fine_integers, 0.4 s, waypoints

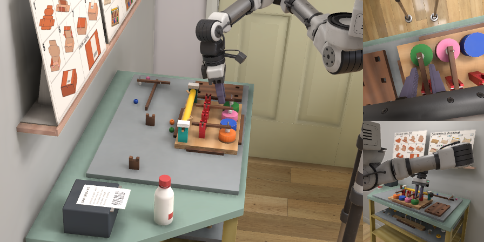R 581 64 76, -24 -4 -97, -20 98 0, 24. Base. Camera 226 1707 953, 24 -83 -50, -95 -31 4
58085,6415,7601,2851,-28856,301,2368,0,0,0

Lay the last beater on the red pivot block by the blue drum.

62037,4949,11577,2866,-29541,607,2368,1,1,0
